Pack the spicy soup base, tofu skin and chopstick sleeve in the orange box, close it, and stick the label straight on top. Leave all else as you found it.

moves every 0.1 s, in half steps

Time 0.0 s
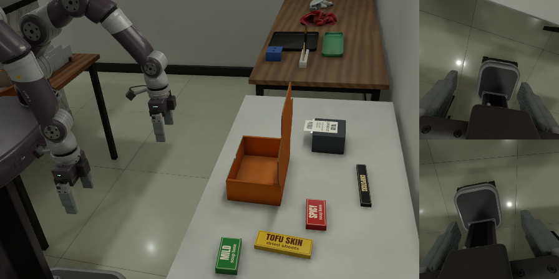C533 R401678466499600500485500401094e378555467 L453671537499600500485500401094e406565548

R497498500 L497498500
R497494500 L497494500
R497484500e500486500 L498482499e500486500
R497468500e503470500 L498468499e501470498
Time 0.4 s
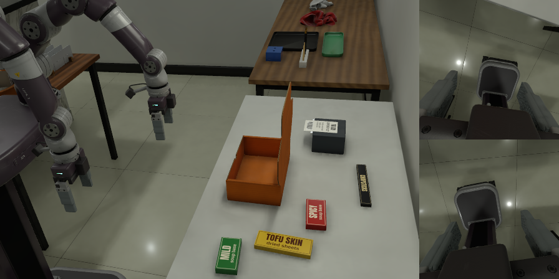C533 R401676466499600500485500401094e377554467 L453669537499600500485500401094e406563548

R500454500e500458500 L499454502e500458500
R500450500e494454500 L499448502e499454502
R497452500e496456499 L497452500e497456500
R497458500e500458500 L497458500e500460500
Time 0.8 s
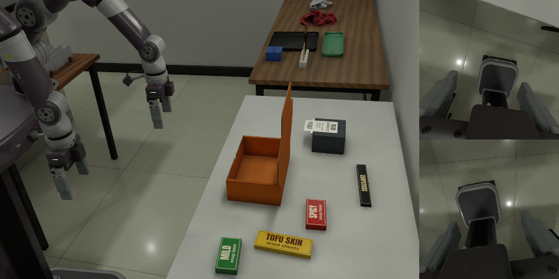C533 R401665466499600500485500401094e376544467 L453658537499600500485500401094e405554548

R497458500e503460500 L498458499e500462500
R497460500e503462500 L500460500e501462498
R499458502e500460500 L499458502e503460500
R500458500e503460500 L497458500e503460500
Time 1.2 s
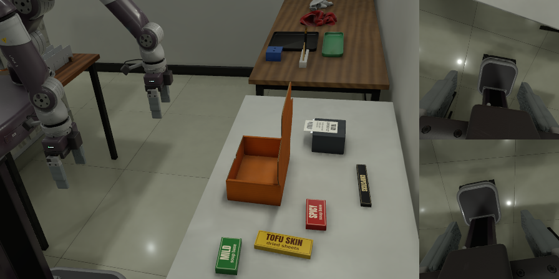C533 R401656466499600500485500401094e376535467 L453649537499600500485500401094e405545548

R497460500e506462500 L497460500e501460498
R497470500e511468499 L497468500e506466500
R497482500e510482501 L497482500e506480500
hold
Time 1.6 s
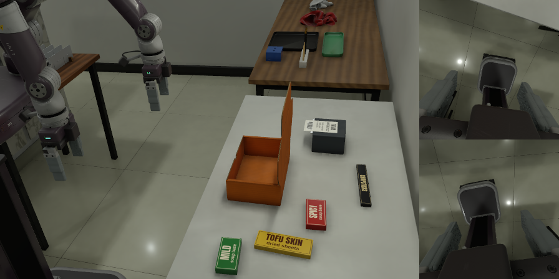C533 R401651466499600500485500401094e378528467 L453644537499600500485500401094e406537548

hold
hold
R497498500
hold
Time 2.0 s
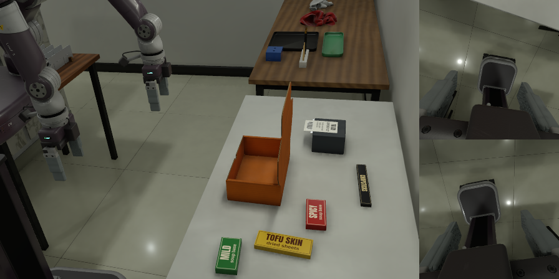C533 R400651466499600500485500401094e378528467 L453644537499600500485500401094e406537548

R499504492500496500500
R501514477500488500500
R503526459500478500500
R506536443498470499494
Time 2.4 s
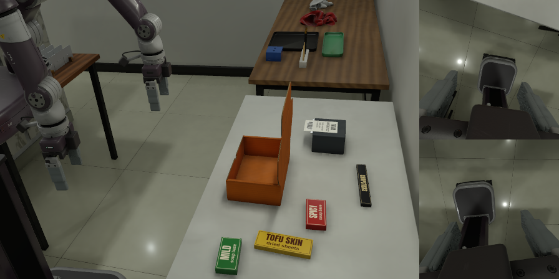C533 R402655460499600500497500400094e381530463 L453644537499600500485500401094e406537548

R507542433498466499500
R507544430498464499491
R505544429498464499500
R507544430498464499495
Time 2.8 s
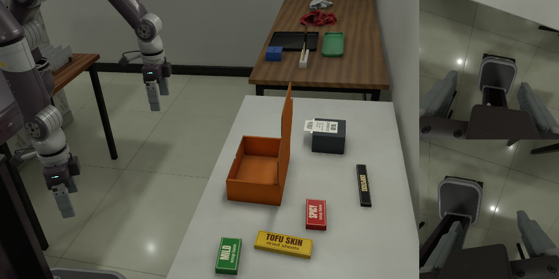C533 R403666445499600500524501403078e388539451 L453644537499600500485500401094e406537548

R507544430498462499500
R507544430498462499500
R507544430498464499500
R507542430498464499500
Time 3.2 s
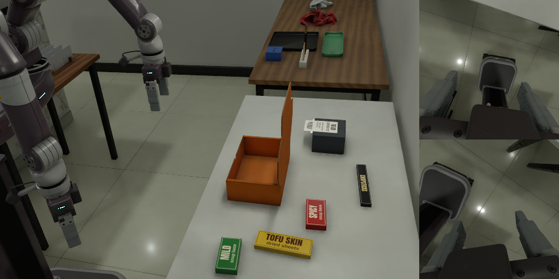C533 R405675432499600501547501412078e392549438 L453644537499600500485500401094e406537548

R507542430498464499500
R507544430498462499500
R507544430498462499500
R507542433497464497500
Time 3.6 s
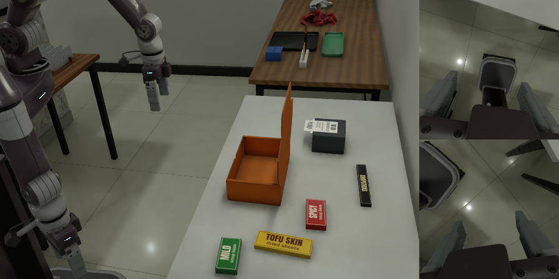C533 R407686415500600501572501431078e393560427 L453644537499600500485500401094e406537548

R505536444497470497500
R503526456498476499500
R502514473497486500500
hold
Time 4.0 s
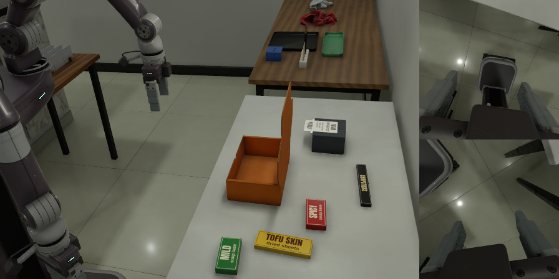C533 R408691406500600500582500442078e392568420 L453644537499600500485500401094e406537548

hold
hold
hold
hold
R497496503
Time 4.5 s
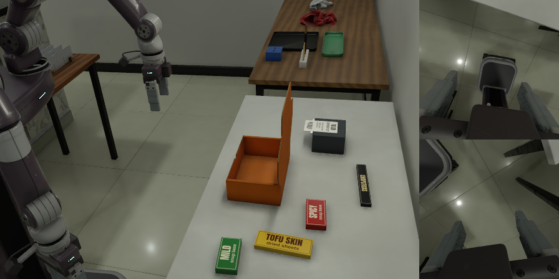C533 R408691406500600500582500442078e392568420 L453644537499600500485500401094e406537548

hold
hold
hold
B502500501
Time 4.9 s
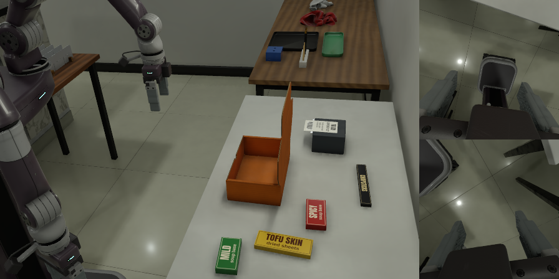C533 R408691407500600500581500442078e392567421 L453644537499600500485500401094e406537548

B507500503
B513500506
B520501509
B527501511
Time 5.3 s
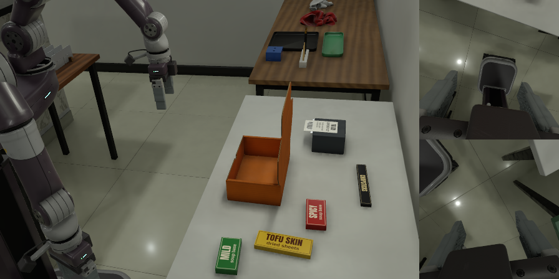C533 R417691407500600500583500444078e399567421 L459644539500600500487500401094e411538548

B533501514
B538501517
B543501519
B547502521
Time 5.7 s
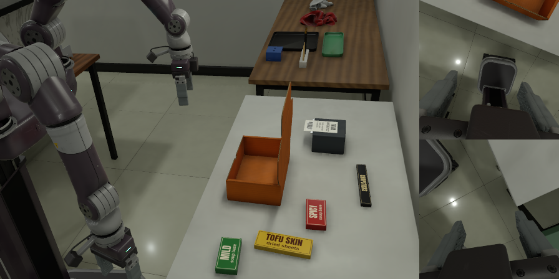C533 R440691410500600500586500448078e420567423 L475644543499600500492500400094e425538550

B552502523
B556502524
B559502526
B561503527
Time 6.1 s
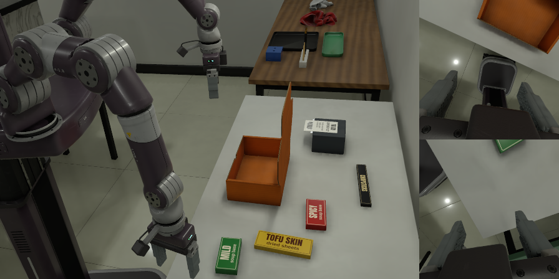C533 R473691416500600500589500455078e451567427 L498644552499600500500500400094e447538555

B562503527
B564503528
B564502528
B563502528
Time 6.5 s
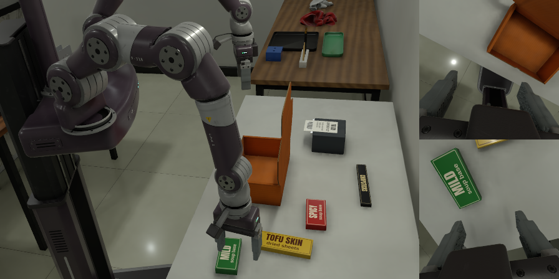C533 R505691425500600500592500462078e486567435 L519644562499600500507500400094e471537562

B563503528
B561503527
B558502525
B555502524
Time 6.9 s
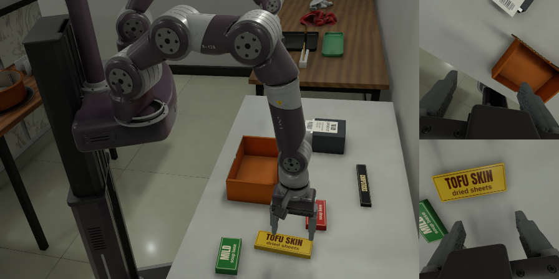C533 R542691439500600500596500471078e519567446 L544644577499600500516500401094e493537571

B551502522
B546502520
B542501519
B537501517
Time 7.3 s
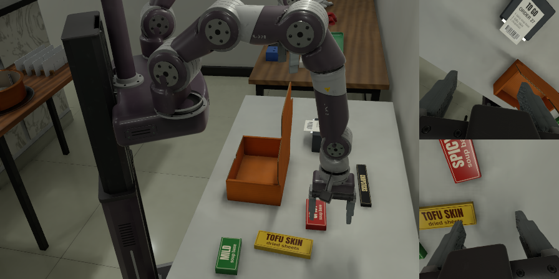C533 R566691450500600500597500476078e543567455 L560644587499600500522500403094e510537579

B531501514
B525501510
B519500508
B512500505
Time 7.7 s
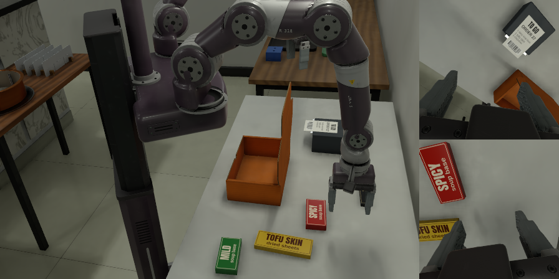C533 R579691456500600500598500479078e557567462 L568644593499600500525500403094e519537584

hold
hold
hold
hold
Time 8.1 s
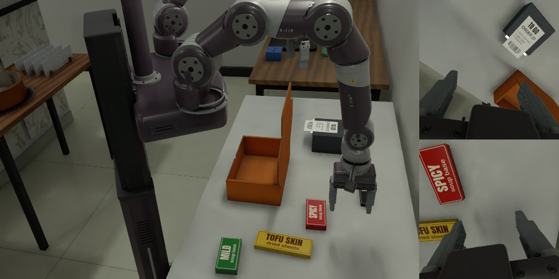C533 R578691456500600500598500479078e558567462 L567644593500600500525500403094e520537584

hold
hold
hold
hold
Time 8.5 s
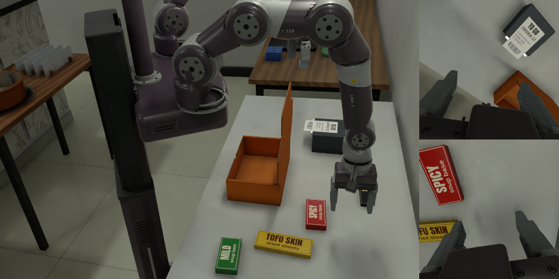C533 R579691456500600500598500480078e558567462 L568644593499600500525500403094e520537585

hold
R488504514 L499500504500508500500
R478514529 L505502507500518500500
R466526544 L511504512500526500500
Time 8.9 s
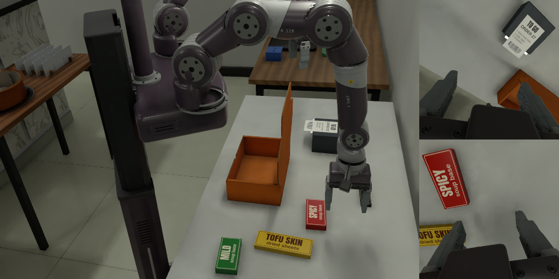C533 R576693460500600500598500479078e559568464 L569644594499600500516500401094e521538585

R454534561 L511504515500532500492
R447538570500498500500 L513504516501536498500
R446536567 L511504515501538498485
R458528551e513526540 L511504515500538500500e507510504
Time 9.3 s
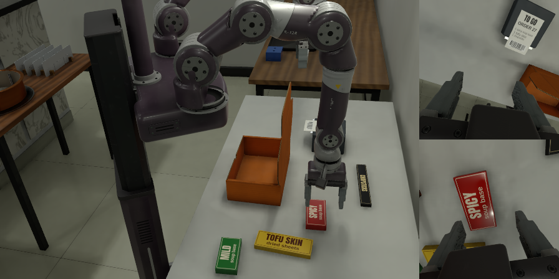C533 R565702474500600500598500480078e561574474 L572646597499600500488500401077e523540586

R473518532 L514504514500536500491
R486508517 L513506513500536500500
L513506513501538498492
L513504513501538498500
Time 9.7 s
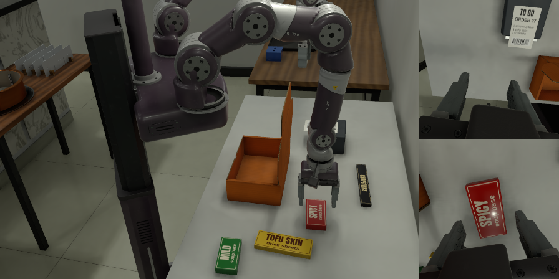C533 R563704477500600500598500480078e562577478 L575647600500600500461500408060e525543588

L513504513500536500491
R498498499 L513504513500536500500
L511504515500536500500
L514504514500536497500
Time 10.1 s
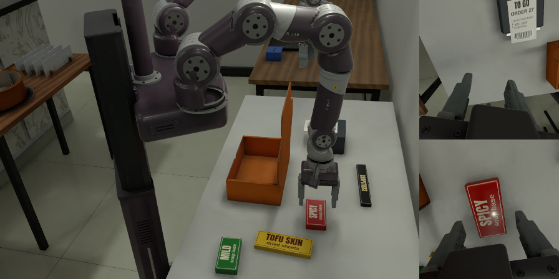C533 R563704477500600500598500480078e562577477 L578648603499600500439500420051e527546590

L513504513500536497500
L513504513500536500500
L513504513500538500500
L513504513501538498500
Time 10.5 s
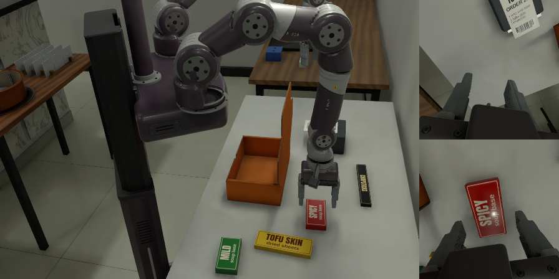C533 R563704477500600500598500480078e562577477 L582650606500600500417500444051e529549592

L511504515501536498500
L513504513500536500500
L513506513500536500500
L509504511501528498500
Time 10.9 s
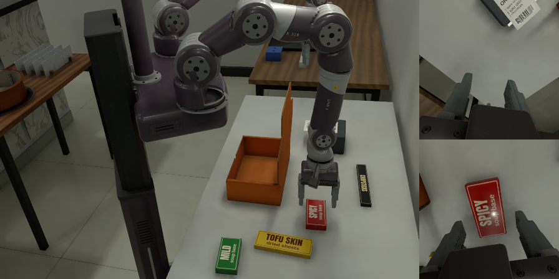C533 R563704477500600500598500480078e562577477 L585651609500600500405500468051e531553593

L506502508501520498500
L502498504500510500500
hold
hold
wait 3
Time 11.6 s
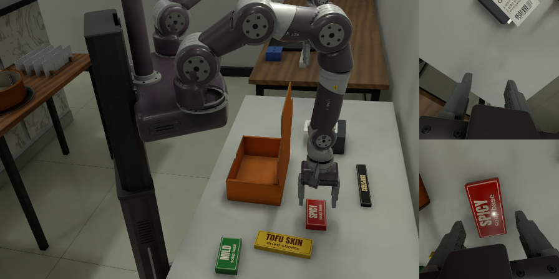C533 R563704477500600500598500480078e562577477 L586651610500600500403500475051e532554594

L496496499
hold
hold
hold
R497512503500500500497
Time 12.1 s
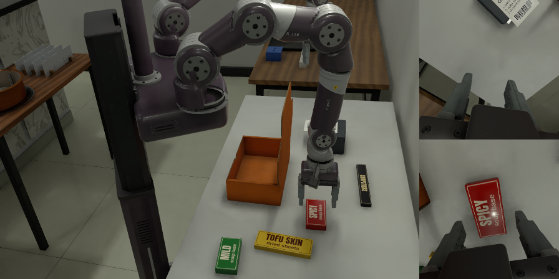C533 R563704477500600500598500480078e562577477 L586651610500600500403500475051e531554594

R496528505
R496538505500500500497
R496540505
R496536502501500498497
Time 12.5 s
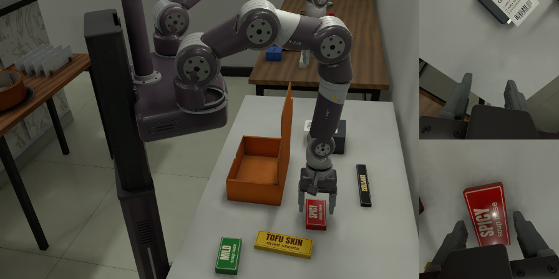C533 R562712478499600500598500480072e563584478 L586651610500600500403500475051e531554594

R497528500
R498516499498500499497
hold
R497498500500500500497
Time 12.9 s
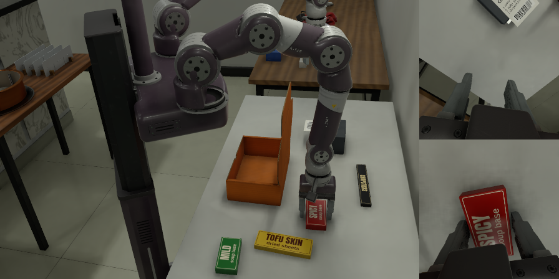C533 R562716478500600500598500481066e563589478 L586651610500600500403500475051e531554594

hold
R497498500500500500497
hold
R499498502500500500497
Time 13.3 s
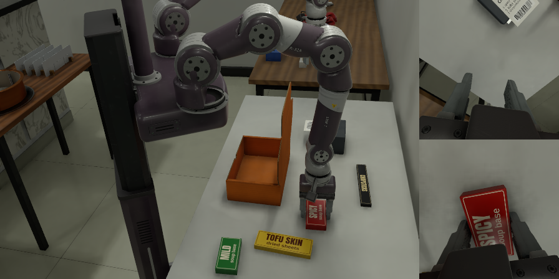C533 R562716478500600500598500480060e563589478 L586651610500600500403500475051e531554594

hold
R498498499500500500497
hold
R497498500501500498497
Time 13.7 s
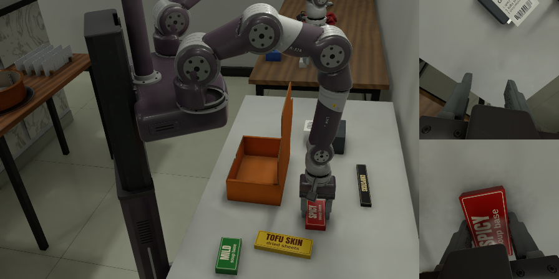C533 R562716478500600500598500480055e563589478 L586651610500600500403500475051e531554594

R499492502
R500476503500500500500
R503454513
R511432533
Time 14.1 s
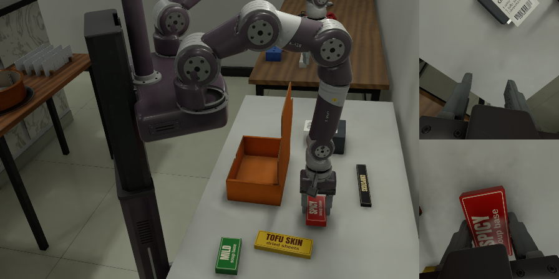C533 R563711479500600500598500481055e563584479 L586651610500600500403500475051e531554594

R519422555
R523424572500502500500
R527428583
R526432587
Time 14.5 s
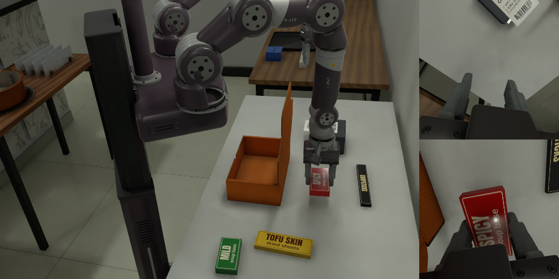C533 R568695494501600500598499480055e560568493 L586651610500600500403500475051e531554594

R528434588e467450564 L497498500e502500501
R528436591500502500500
R524438593
R522440595
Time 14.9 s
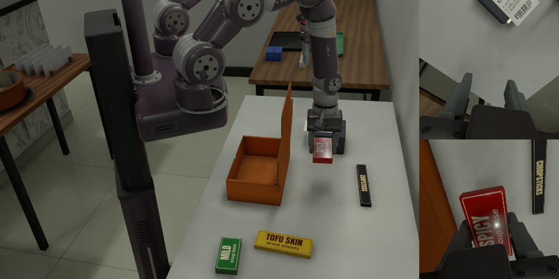C533 R574681513501600499598499479055e552557506 L586651610500600500403500475051e531554594

R520442595502500501500
R517442598
R514442598
R509442599502502501500
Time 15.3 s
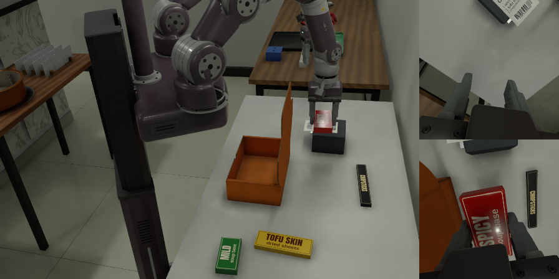C533 R578669534500600499598499479055e546552516 L586651610500600500403500475051e531554594

R501444598
R491444597
R480446595
R464450593503502500500
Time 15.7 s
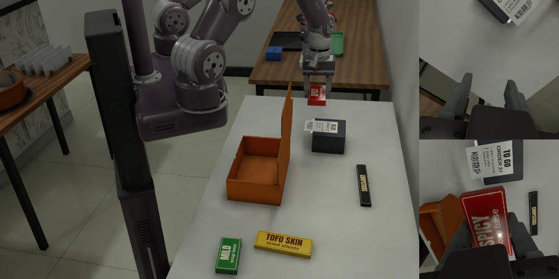C533 R577658553500600499597500477055e539549525 L586651610500600500403500475051e531553594

R446458583
R425466570
R408480551
R396498525
